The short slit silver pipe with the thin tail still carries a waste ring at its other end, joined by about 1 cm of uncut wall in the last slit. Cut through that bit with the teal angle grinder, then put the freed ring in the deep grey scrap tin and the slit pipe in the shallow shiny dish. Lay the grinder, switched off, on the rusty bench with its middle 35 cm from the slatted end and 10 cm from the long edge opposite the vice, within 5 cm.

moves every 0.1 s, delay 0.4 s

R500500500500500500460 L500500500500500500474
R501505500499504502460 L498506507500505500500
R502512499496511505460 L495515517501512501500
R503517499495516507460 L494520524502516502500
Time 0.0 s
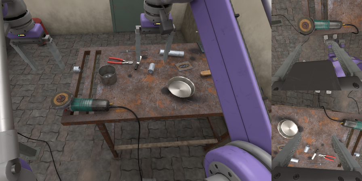C553 R512582347500600500400500493080e539556257 L424587341500600500600500507080e451555249

R504518499494517507460 L494521525502517502500
R504518498494517507460 L493521524502517502500
R503517498494517507500 L492521525502517502500
R503517498494516507500 L493521525502517502500
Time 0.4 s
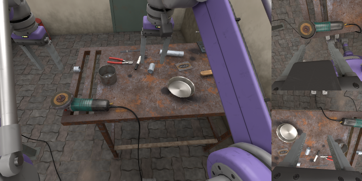C553 R513586347495600497400495504049e540556256 L423591346499600501600501495055e451556251

R503518499494516507500 L493521525502517502500
R503518499494516508500 L493521524502517502500
R503517499494516508500 L493521524502517501500
R504517500494516507500 L493521525502517501500
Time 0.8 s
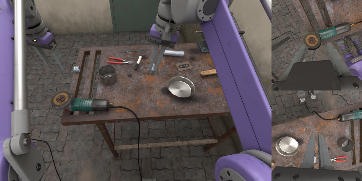C554 R520598346481598490407485533000e547558253 L425605359497600505594505467054e454562259

R504518500493516507500 L493521525502517502500
R503518499493516508500 L494521525502517502500
R503518499493516508500 L494521525502517502500
R504518500493516508500 L493521524502517502500
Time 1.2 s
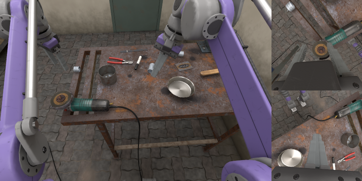C554 R521605346469594488418480553000e548557251 L422613368497600508584507446054e453564264

R504518500493515508500 L493522525502517502500
R503517500492515508500 L493521525502517502500
R503518500492515508500 L494521525502517502500
R504518500492515508500 L494521525502517502500
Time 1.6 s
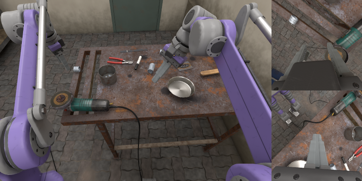C554 R523614345453587488439478576000e548557249 L419624380496599512564512424054e450570274

R504518500492515509500 L494521524502517501500
R504518501492514509500 L493521524502517501500
R504519501492514509500 L493521525502517502500
R504519501492514510500 L494521525502517502500
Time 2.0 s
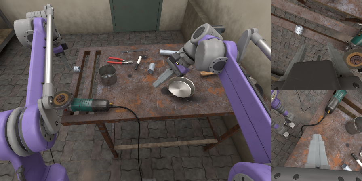C553 R519618345442580490458481589000e543554249 L411629390497599515545515412054e442572280

R505519500492514510500 L495521525502517502500
R505519500492514510500 L494521524502517502500
R505519501492513510500 L494521524502517502500
R503514501494509507500 L495516518501512501500
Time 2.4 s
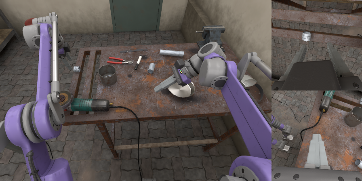C553 R521626345429570495481488597000e543554250 L408638401499598518520518404054e439581289

R501506501497504503500 L498507509501505500500
hold
hold
L500502500500500500496
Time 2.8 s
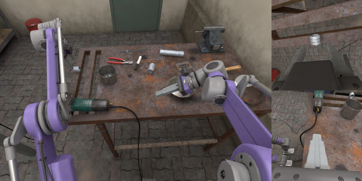C553 R523634346419558502502499600000e545555254 L406647411501598520495520402054e435595299

R500500500 L501514503500499500500
L502525505500498500500
L502527506
L501525505500499500500
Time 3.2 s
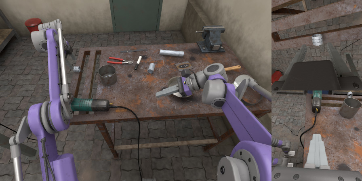C554 R528638346418557503504500600000e551558256 L411651412502598521493521402054e439603301

L500520504
L500513503
L500507501
hold
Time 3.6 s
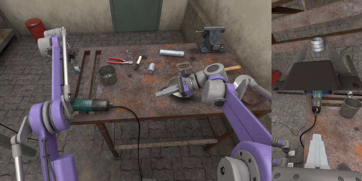C554 R528638346418558503504500600000e551558255 L411661414501598521495521402050e440603302

L500500500
L500499500500500500460
L500500500500500500460
L500500500500500500460
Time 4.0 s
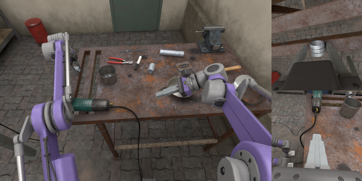C553 R523634345418558503504500600000e545555255 L406663415501598521495521402050e434601302

L500500500500500500460
L500500500500500500490
L500500500500500500490
L500500500500499500490
hold
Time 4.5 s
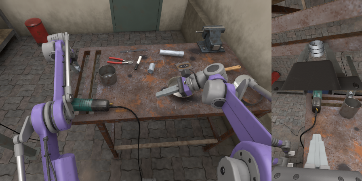C554 R528638346418558503504500600000e551558255 L411666415501598521495521402035e440605302

L500499500
L500495499
L500490498
L501486495
L502483492
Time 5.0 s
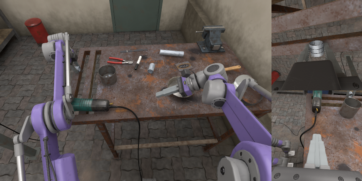C554 R528638346418558503504500600000e551558255 L411666415501598521496521402035e440605302

L502481489
L503481489
L502488493
L501495497
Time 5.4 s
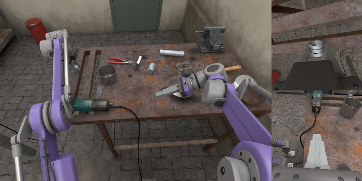C553 R523634345418558503504500600000e545555255 L406658414501598521496521402035e435599301

hold
hold
L508494497500492500500
L517487494500484500500
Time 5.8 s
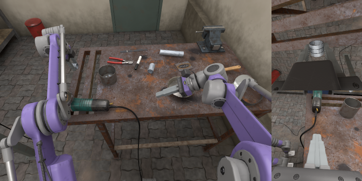C554 R528638346418557503504500600000e551558255 L412655410501598521496521402035e442595298

L521484493500482501500
L520484493499481500500
L519485493499481500500
L519485493500481500500
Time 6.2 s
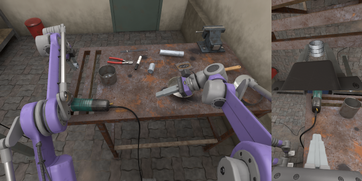C553 R523634345418558503504500600000e545555255 L410650409500598521504521402035e437590296

L520485493500481500500
L521486492500481500500
L521489493500481500500
L522491493500481500500
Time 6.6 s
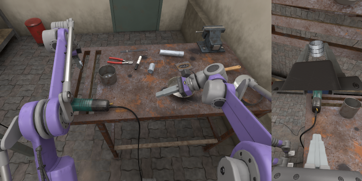C553 R523634345418558503504500600000e545555255 L419643406493598519535521409035e444582291

L523493493500481500500
L524495493500481500500
L525497493500481500500
L526499494500481500500
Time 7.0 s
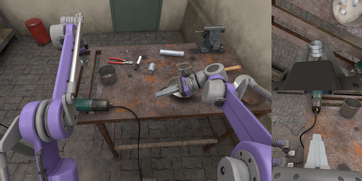C554 R528638346418558503504500600000e551558255 L433641403488598517557521421035e453583290

L526500494499481500500
L526500494499481500500
L526500493500481500500
L526500493500481499500
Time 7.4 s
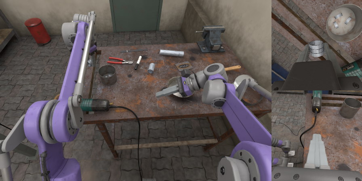C554 R528638346418558503504500600000e551558255 L445639400483598512580521443035e459581288

L527500493500481499500
L527500494500481500500
L527500494500481500500
L526500493500481500500
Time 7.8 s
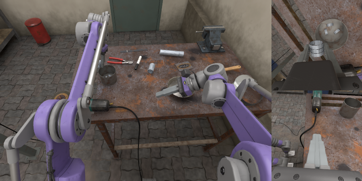C554 R528638346418558503504500600000e551558255 L455639397480598507591521465035e462581289

L526500493500482500500
L526500493500481500500
L526502493500481500500
L526504494500481499500
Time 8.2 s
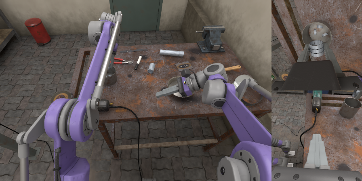C554 R528638346418558503504500600000e551558255 L467639394479598502598521493035e467583290

L524506494499481499500
L523508494499481500500
L522510493500481500500
L521512494500481500500
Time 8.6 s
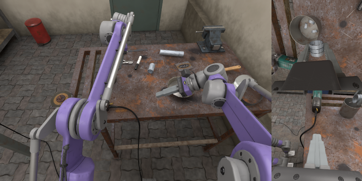C554 R528638346418558503504500600000e551558255 L480640391480598495595521524035e472587293

L520513494500481500500
L519514494500481500500
L520515494500481500500
L520515494500482500500
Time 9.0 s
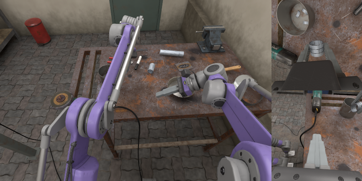C554 R528638346418558503504500600000e551558255 L488644388482598490586521547035e475589294

L520514494500482499500
L520514494500481499500
L520514495500481500500
L520514495500481500500
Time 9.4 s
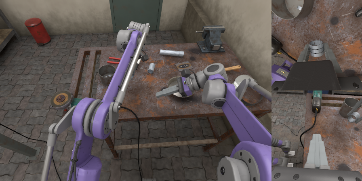C553 R523634345418558503504500600000e545555255 L492647386485598485568521570035e472588295

L518514495500482500500
L516514495500484500500
L511513497500490500500
L506513499500495499500
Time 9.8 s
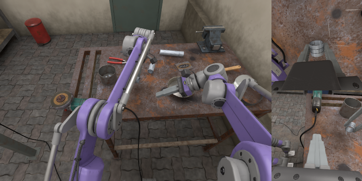C553 R523634345418558503504500600000e545555255 L501654383491598481543521588035e475590296

L502512500
L500511500500500500513
L500507500
hold
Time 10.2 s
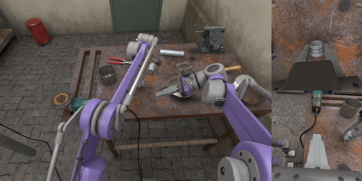C553 R523634345418558503504500600000e545555255 L506660382494598480528521594035e476591296

hold
L499498500
L499487502
L497475502501499501532
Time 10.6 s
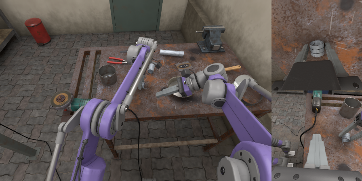C553 R523634345418558503504500600000e545555255 L507663382494598480527521594048e476591296

L485473495502498503500
L470475485504497506500
L461476480505496507500
L459477478506496508500
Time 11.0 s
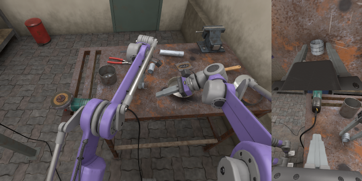C553 R523634345418558503504500600000e545555255 L506659382494598480527521594055e476591296

L459480478506496508500
L459483477505496508500
L458488476505497508500
L457494476505497507500
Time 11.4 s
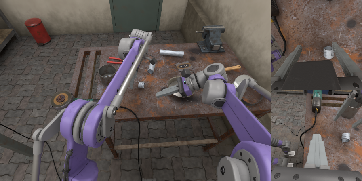C553 R523634345418557503504500600000e545555255 L493648376487598486521517596080e471579288

L457501475504496507500
L456506475504496507500
L456508475504497507500
L456508475504497507500
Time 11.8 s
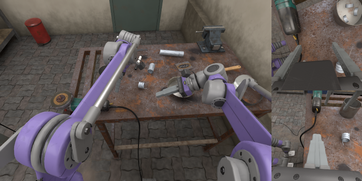C554 R528638346418557503504500600000e551558255 L478645364475597494513509599080e468566269

L456508475505497507500
L459508476505497507500
L475505485
L492501495500499502500
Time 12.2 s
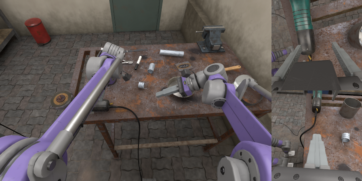C554 R528638346418557503504500600000e551558255 L461648354467594498508505600080e464562259

hold
L501500501
R498501500 L499502500
R486505502 L495511500
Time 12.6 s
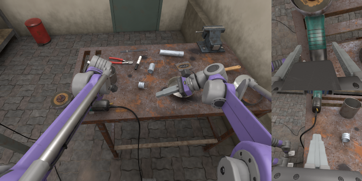C553 R523634346418557503504500600000e545555255 L441647346460592502505500600080e455555249

R472509504 L491521500
R466511505 L489525501
R466511505 L489525501
R467511505 L491521500
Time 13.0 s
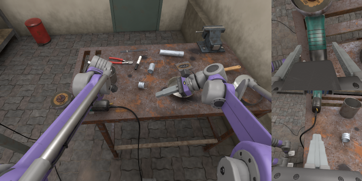C554 R526639346418557503504500600000e551558256 L446652346459591502504500600080e461559250

R467511505 L492517500
R467511505 L494514500
R466511505 L495511500500500500460
R466511505 L497506500500500500460
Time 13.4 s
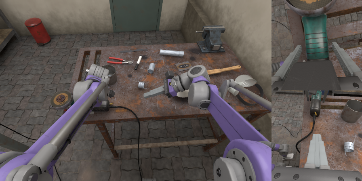C553 R505640348418558503504500600000e544556257 L436659346459591502504500600080e455557254

R467511505 L499502500500500500460
R467511505 L500500500500500500460
R469510504 L500500499500500500460
R481506502 L500500499500500500490
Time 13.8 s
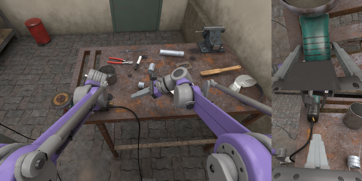C553 R490645350418558503504500600000e542557261 L434664346459591502504500600072e455557256

L500500499500500500490
R500500500 L500500499500500500490
hold
hold
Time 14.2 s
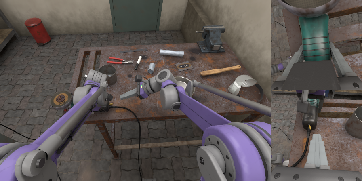C553 R479649352418558503504500600000e540558265 L434664347459591502504500600060e455557256

hold
hold
hold
hold
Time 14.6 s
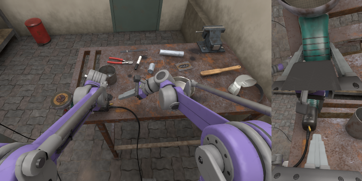C554 R484653352418558503504500600000e546562266 L439668347459591502504500600060e461561257

hold
hold
hold
hold
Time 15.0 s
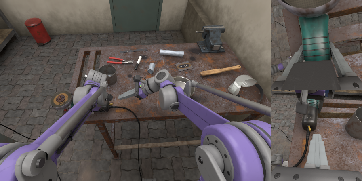C554 R484653352418558503504500600000e546562266 L439668347459591502504500600060e461561257

hold
hold
hold
R491506500
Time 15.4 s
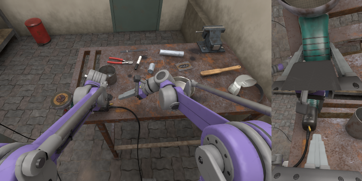C554 R484653352418558503504500600000e546562266 L439668347459591502504500600060e461561257

R481513500
R477516500
R479514499
R488509494
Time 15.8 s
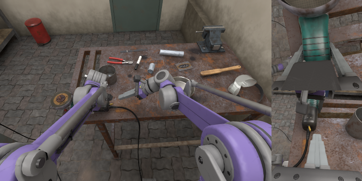C554 R483653352418558503504500600000e546562266 L439668347459591502504500600060e461561257

R496503490
R500500488
R499499487
hold
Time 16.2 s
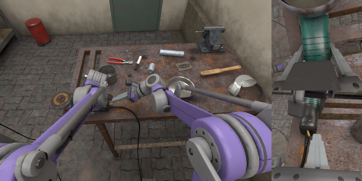C553 R469656351418557503504500600000e538561270 L434664346459591502505500600060e455557256

R500499496
R510493501
R521487503500500500540
R529488510500502499540
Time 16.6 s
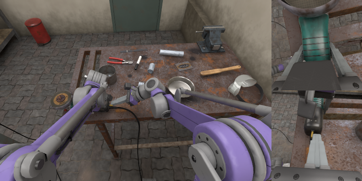C554 R474659347418558503504500600000e543563268 L439668346459591502506500600060e461561256

R532493519499504497540
R534498526499506496540
R536501530499507495530
R537502532499507495500
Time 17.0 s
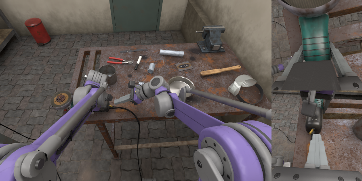C553 R474652348418558504505500600000e539558265 L434664346459591502505500600060e455557256

R537502532499507495500
R537502531499507494500
R537502531500507494500
R537502532500507494500
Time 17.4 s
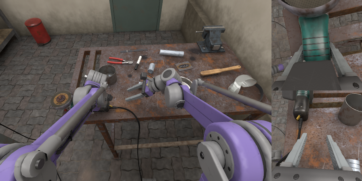C553 R490652359423563510514501599052e541559266 L434664346459591502505500600060e455557256

R534502529499507495500
R521501518
R507500506
hold
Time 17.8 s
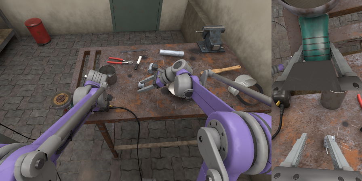C553 R506652373430569517524500597052e544561272 L434664346459591502505500600060e455557256

hold
R500500500500500499500
hold
hold
